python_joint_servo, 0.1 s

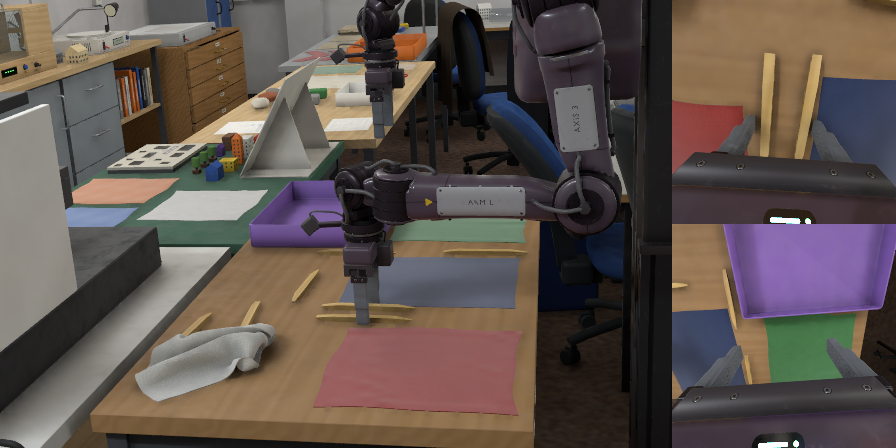R joints -37 132 19 120 -52 16 146, 409 -308 226, 0 0 -100, 0 -100 0, 110. L joints -12 -1 -7 105 -28 -94 32, 378 145 15, 0 0 -100, -4 -100 0, 74. Torso joints 838. Base. Camera 94 1630 618, 21 -93 -29, -98 -20 -7
right.servo_j([-0.640, 2.300, 0.327, 2.097, -0.908, 0.278, 2.550])
right.gripper.move(0.110)
left.servo_j([-0.202, -0.010, -0.116, 1.837, -0.486, -1.643, 0.561])
left.gripper.move(0.074)
torso.move(0.838)
base.move(0.000, 0.000, 0.000)

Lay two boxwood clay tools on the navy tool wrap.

left.servo_j([-0.201, -0.005, -0.121, 1.830, -0.484, -1.635, 0.565])
